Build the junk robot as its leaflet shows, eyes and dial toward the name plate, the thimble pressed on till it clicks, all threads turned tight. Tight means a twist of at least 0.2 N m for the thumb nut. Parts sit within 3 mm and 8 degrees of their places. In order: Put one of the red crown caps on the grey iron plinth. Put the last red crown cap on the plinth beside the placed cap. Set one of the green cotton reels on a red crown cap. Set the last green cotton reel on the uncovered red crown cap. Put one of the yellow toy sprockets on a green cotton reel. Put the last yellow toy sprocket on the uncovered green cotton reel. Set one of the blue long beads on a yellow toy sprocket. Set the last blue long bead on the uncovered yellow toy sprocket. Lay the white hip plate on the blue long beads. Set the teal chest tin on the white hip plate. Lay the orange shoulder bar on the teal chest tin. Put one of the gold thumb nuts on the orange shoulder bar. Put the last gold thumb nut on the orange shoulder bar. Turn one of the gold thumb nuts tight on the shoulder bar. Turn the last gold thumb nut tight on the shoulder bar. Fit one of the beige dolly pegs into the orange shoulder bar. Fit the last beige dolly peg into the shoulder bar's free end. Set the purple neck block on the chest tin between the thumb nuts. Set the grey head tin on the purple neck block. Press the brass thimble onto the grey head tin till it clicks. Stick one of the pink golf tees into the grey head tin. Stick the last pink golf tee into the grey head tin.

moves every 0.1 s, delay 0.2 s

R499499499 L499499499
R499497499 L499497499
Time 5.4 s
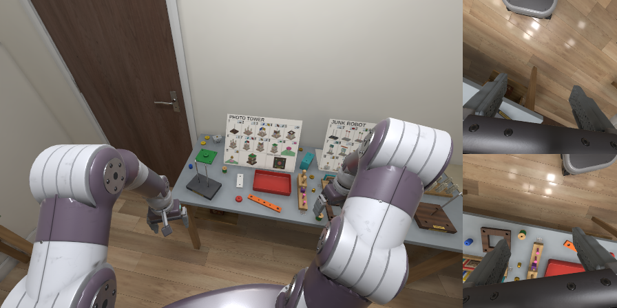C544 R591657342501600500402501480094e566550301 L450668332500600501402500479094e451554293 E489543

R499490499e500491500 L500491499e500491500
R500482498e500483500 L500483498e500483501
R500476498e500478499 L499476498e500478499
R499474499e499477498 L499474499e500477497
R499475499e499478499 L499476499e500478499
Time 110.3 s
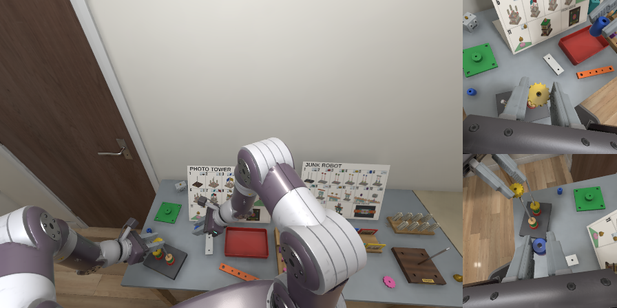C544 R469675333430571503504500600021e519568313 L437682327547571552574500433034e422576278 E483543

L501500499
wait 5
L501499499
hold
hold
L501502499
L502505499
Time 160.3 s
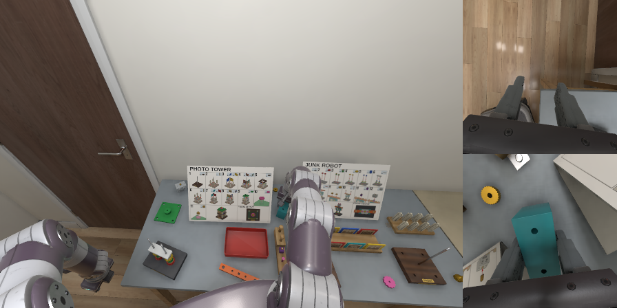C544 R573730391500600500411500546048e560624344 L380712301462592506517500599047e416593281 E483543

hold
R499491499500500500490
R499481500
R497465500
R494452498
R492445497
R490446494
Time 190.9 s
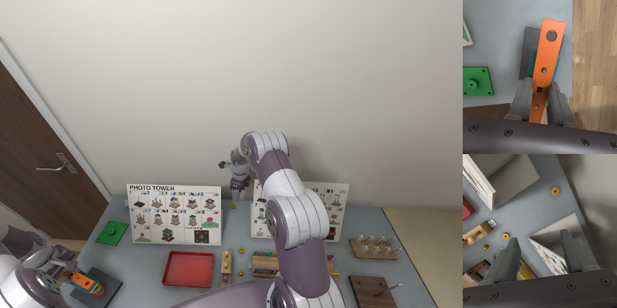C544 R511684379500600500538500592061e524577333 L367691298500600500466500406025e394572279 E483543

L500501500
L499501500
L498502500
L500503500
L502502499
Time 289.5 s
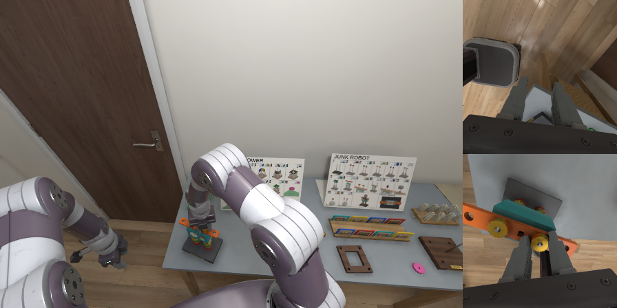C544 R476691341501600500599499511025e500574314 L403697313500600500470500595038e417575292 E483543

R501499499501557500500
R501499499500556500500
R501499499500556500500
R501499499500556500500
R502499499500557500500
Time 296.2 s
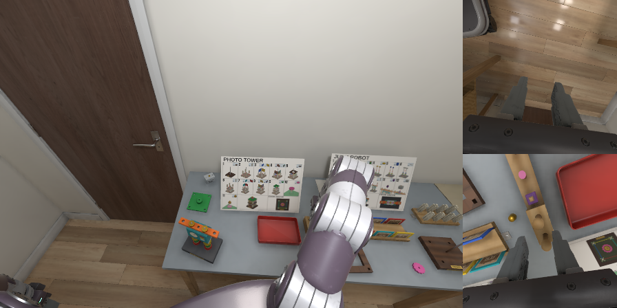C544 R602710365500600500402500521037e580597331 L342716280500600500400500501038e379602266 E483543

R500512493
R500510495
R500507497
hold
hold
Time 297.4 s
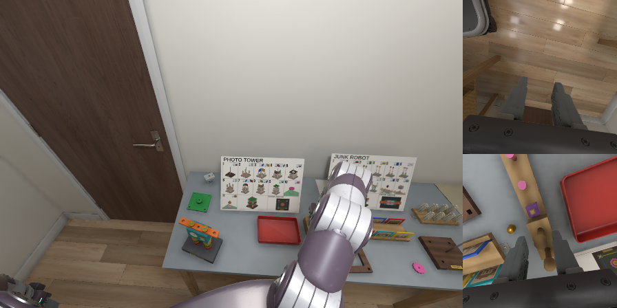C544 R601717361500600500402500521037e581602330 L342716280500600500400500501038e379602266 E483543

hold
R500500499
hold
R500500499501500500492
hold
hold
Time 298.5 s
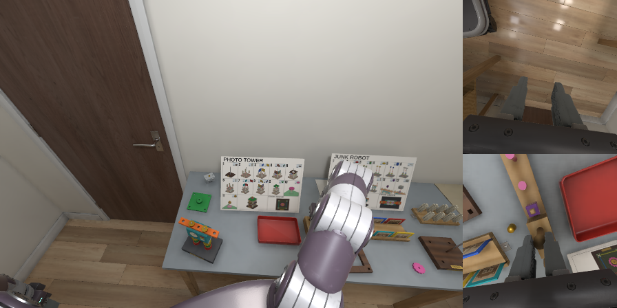C544 R601716361500600501402500521017e581601330 L342716280500600500400500501038e379602266 E483543

R500461499
R499455500
R490453499499502501500
R478456498499505501500
R464465497499508500500
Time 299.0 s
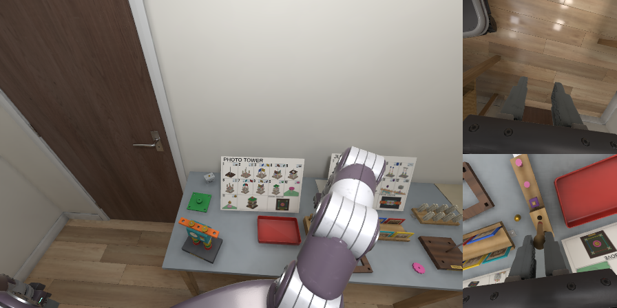C544 R600696361501600501402500522017e578585326 L342716280500600500400500501038e379602266 E483543

R453475497499510500500
R447483496499511501500
R445487496500511501500
R445490496500512501500
R445492496500512501500
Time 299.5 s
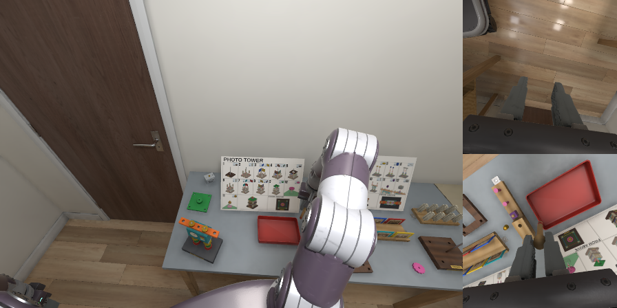C544 R578681360501600500407501538017e564569323 L342716280500600500400500501038e380602267 E483543

R445492496500511501500
R445492496500511501500
R445492496500512501500
R445492496500512501500
R446492496500512502500
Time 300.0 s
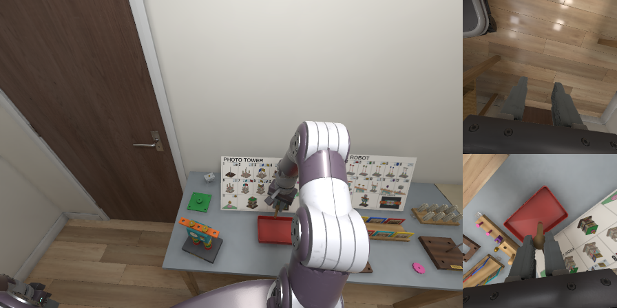C544 R548677358501600501418501557017e546562320 L342716280500600500400500501038e380602267 E483543

R445492496500512502500
R445492496499512501500
R445492496499512501500
R445492496500511501500
R445492497500511501500
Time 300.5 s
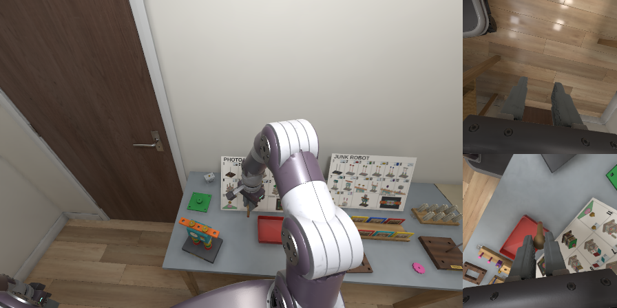C544 R518672356501600500433501574017e530559317 L343716280500600500400500501038e380602267 E483543

R446492497500512501500
R445492497500512501500
R445492496500512501500
R445492496500512501500
R445492496500512501500
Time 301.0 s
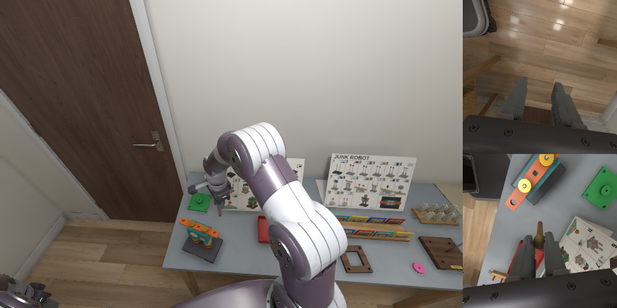C544 R488668354501600500450500587017e515560314 L343717280500600500400500501038e380602267 E483543

R447493496500511501500
R456494497500509501500
R469495498500507501500
R484497498
R495499499
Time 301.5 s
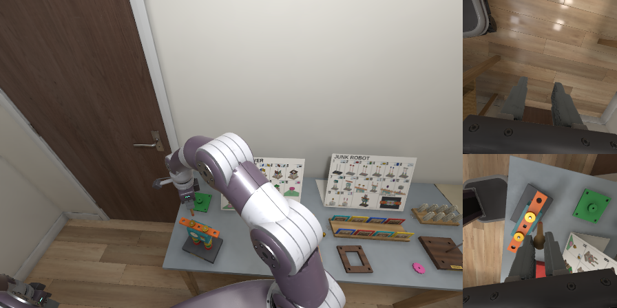C544 R462664352501600500468500595017e501565312 L343717280500600500400500501038e381602267 E483543

hold
hold
R498502498
R493504496
R490506496
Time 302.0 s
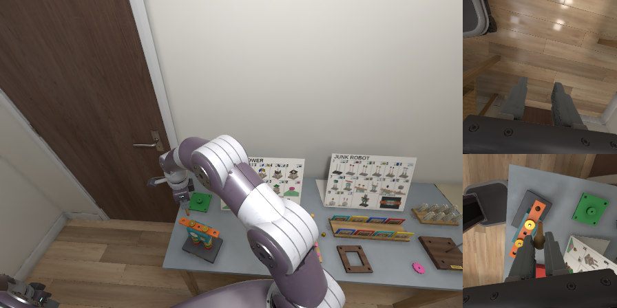C544 R459664352500600500470500595017e499567312 L343716280500600500400500501038e380602267 E483543

R490508496
R493510496
R496509497
R499507498
R500504499
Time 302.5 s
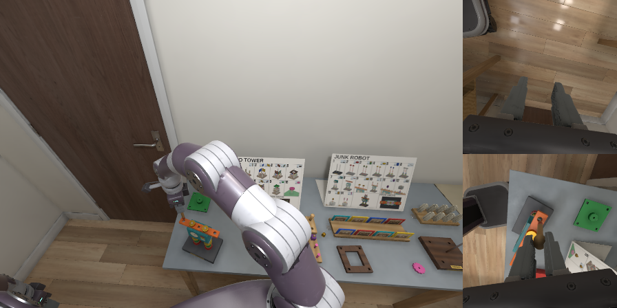C544 R454669350500600500470500595017e495570312 L343717280500600500400500501038e380602267 E483543

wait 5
R502499499
hold
R502499499
hold
hold
R502501499
R502504499
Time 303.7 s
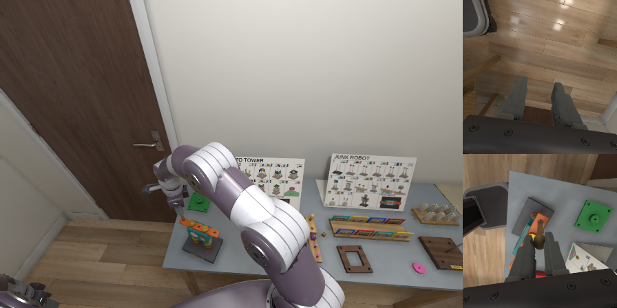C544 R453670350500600500470500595017e494572313 L343717280500600500400500501038e380602267 E483543

R502505499
R501504500
R501503499
hold
R502499499
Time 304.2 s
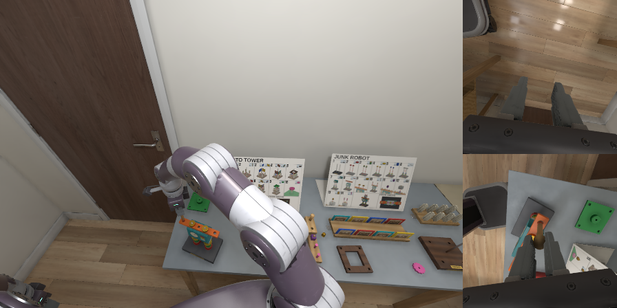C544 R453673350500600500470500595017e494573313 L343717280500600500400500501038e380602267 E483543

hold
R501500500
R501508500
R502517499
R502526499
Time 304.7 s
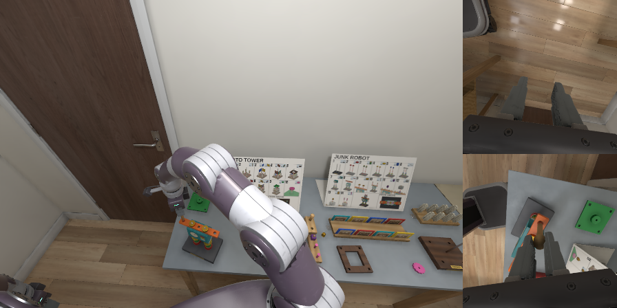C544 R453673350500600500470500595017e494573313 L343716280500600500400500501038e380602267 E483543

R501531500
R501527500
R502520499
R502512499
R502506499
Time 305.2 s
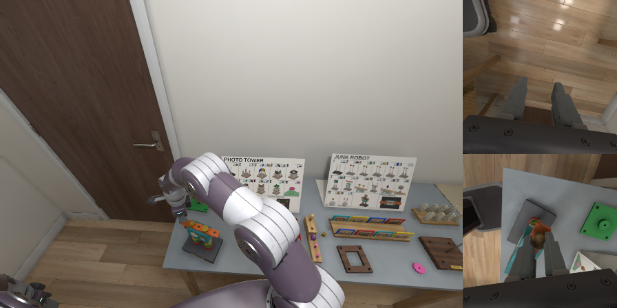C544 R453687350500600499470501595017e491582316 L343717280500600500400500501038e380602266 E483543

R502502499
hold
hold
R502501499500500500513
hold
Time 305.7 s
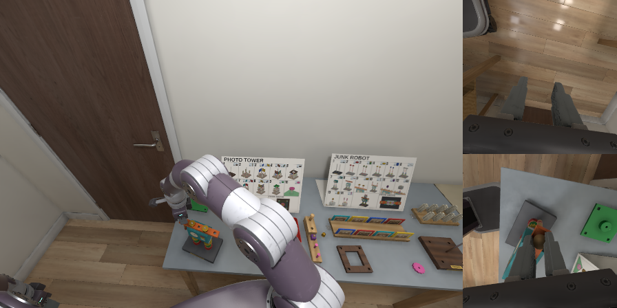C544 R453690351500600500470500595017e490584317 L343717280500600500400500501038e380602267 E483543

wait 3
R501499499
hold
hold
R501492499500500500507
R502483500
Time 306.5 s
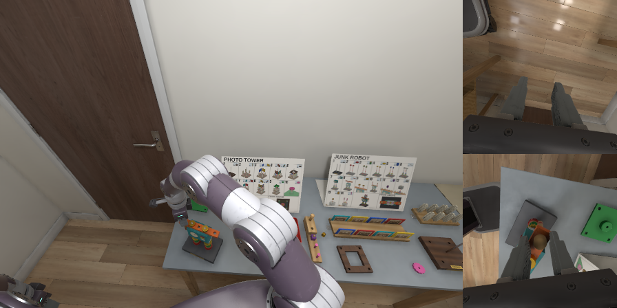C544 R454690350500600500470500595030e490584317 L343717280500600500400500501038e380602267 E483543

R507472501500499500500
R516467502500497500500
R533478504500494500500
R549494507500491500500
R556504509500489500500
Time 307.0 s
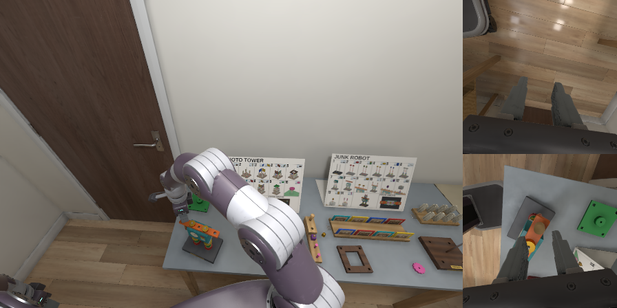C544 R457680351500600500468500595037e494576315 L343717280500600500400500501038e381602267 E483543

R556508509500489500500
R555510509500489499500
R555511508500489499500
R556511508500489500500
R556511509500489500500
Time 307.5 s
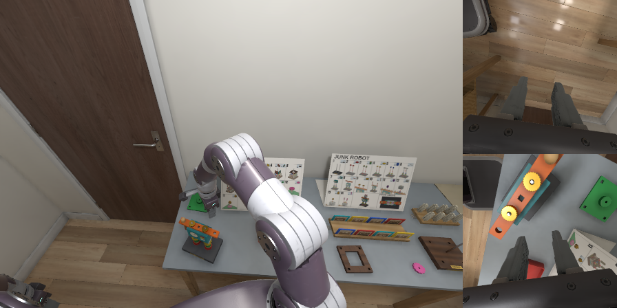C544 R484682356499600500450499587037e508570319 L343716280500600500400500501038e380602266 E483543

R556511509500489499500
R556512508500489499500
R555512509500489499500
R555512509500489499500
R555511509501489500500
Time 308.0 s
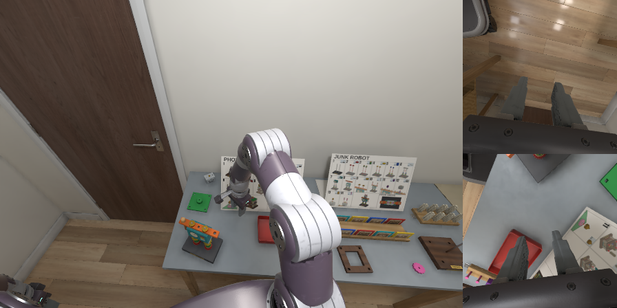C544 R513688361499600500434500575037e524572326 L343716280500600500400500501038e380602266 E483543

R556511509501489500500
R556512509500489499500
R556512510500489499500
R555512509501489499500
R555512509501489499500
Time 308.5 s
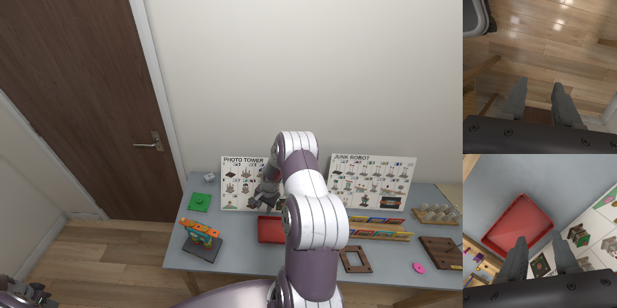C544 R542694367499600500420500560037e542577332 L343716280500600500400500501038e380602266 E483543

R556511509501489500500
R556511509500489500500
R555512509500489499500
R555512510501489499500
R555512510501489499500
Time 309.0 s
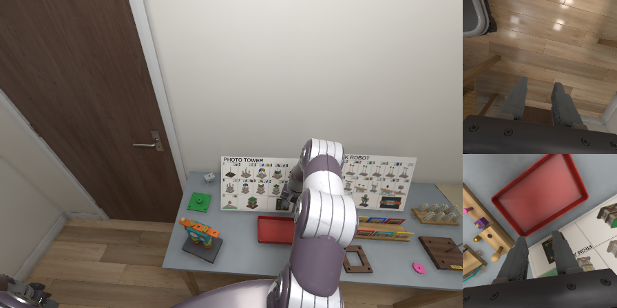C544 R571701372499600500409499542037e561586335 L342716280500600500400500501038e380602266 E483543

R553512509501490499500
R544510507501492499500
R533507505500494499500
R518503502500496499500
hold
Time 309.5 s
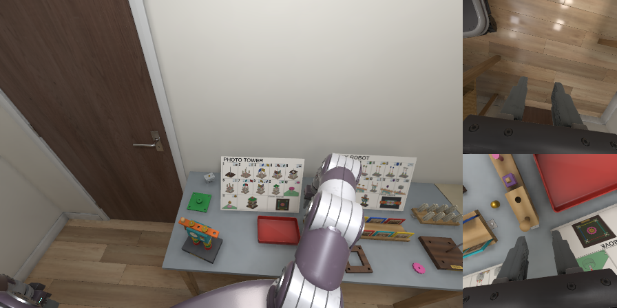C544 R598707377499600500403499524037e576600335 L342716280500600500400500501038e379602266 E483543

hold
hold
hold
hold
R500500500
